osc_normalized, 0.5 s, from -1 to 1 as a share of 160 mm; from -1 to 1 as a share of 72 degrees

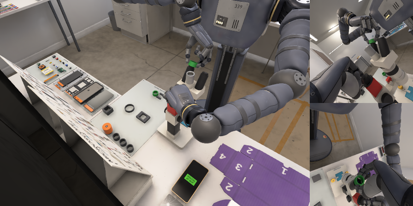R 406 -11 323, 38 -11 -92, -35 90 -25, 25, tips 15 26 124, 25 65 126, 6 66 125, -10 40 59, -21 40 53. L 558 6 259, -27 -52 -81, 50 65 -57, 0, tips 21 -44 80, 17 -50 125, 6 -44 74, -10 -40 66, -22 -39 60. Base. Camera 942 232 754, -50 -42 -75, -59 80 -5

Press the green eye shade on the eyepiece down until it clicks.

[-0.014, 0.001, 0.018, 0.000, 0.000, 0.000, 0.80, 0.000, 0.000, 0.000, -0.006, -0.001, -0.004, 0.000, 0.000, 0.000, 0.001, 0.009, -0.013, -0.003, 0.008, -0.008, 0.000, 0.000, 0.000, 0.000, 0.000, 0.000, 1.00, 0.000, 0.000, 0.000, 0.000, 0.000, 0.000, 0.000, 0.000, 0.000, 0.000, 0.000, 0.000, 0.000, 0.000, 0.000, 0.000, 0.000, 0.000]
